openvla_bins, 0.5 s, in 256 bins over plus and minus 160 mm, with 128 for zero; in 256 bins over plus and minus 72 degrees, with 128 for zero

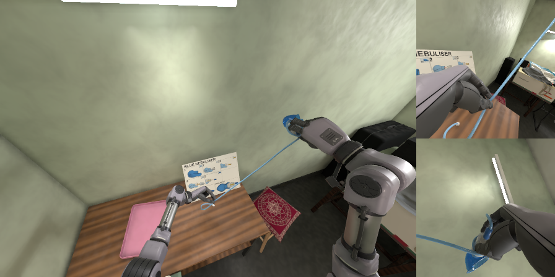R 310 -27 487, 3 -24 97, -74 -66 -14, 26, tips 18 25 125, 22 65 125, 5 67 126, -12 43 56, -28 40 51. L 29 348 785, 79 60 15, -37 66 -65, 0, tips 15 -37 126, 21 -54 126, 5 -50 126, -12 -43 56, -28 -40 51. Base. Head 6 40. Camera 1028, 0 -77 -64

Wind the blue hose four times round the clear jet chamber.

131 124 126 121 109 149 29 128 128 128 128 128 128 128 128 128 128 128 128 128 128 128 128 128 128 128 128 128 0 128 128 128 128 128 128 128 128 128 128 128 128 128 128 128 128 128 128 128 128
